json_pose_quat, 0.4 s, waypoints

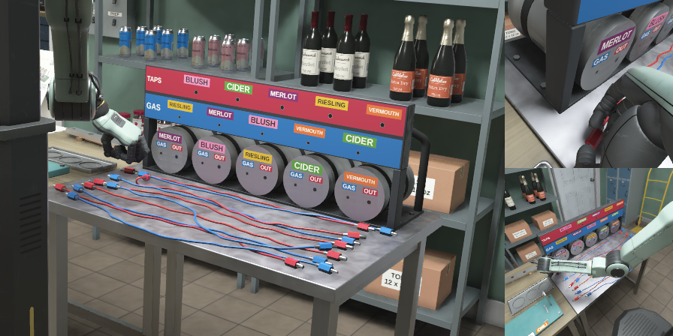R 633 358 32, 26 23 -94, 41 -91 -11, 13, tips 22 34 129, 23 79 130, 8 52 89, -13 48 79. Base. Camera -859 -987 558, 82 51 -25, 54 -84 7
{"arm": {"position": [0.633, 0.358, 0.032], "rotation": [0.087, -0.964, -0.199, -0.155], "gripper": 0.013, "thumb": [0.022, 0.034, 0.129], "index": [0.023, 0.079, 0.130], "middle": [0.008, 0.052, 0.089], "ring": [-0.013, 0.048, 0.079]}, "base": [0.000, 0.000, 0.000]}

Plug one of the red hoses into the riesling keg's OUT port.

{"arm": {"position": [0.627, 0.345, 0.032], "rotation": [0.076, -0.896, -0.413, -0.144], "gripper": 0.012, "middle": [0.008, 0.052, 0.090]}}
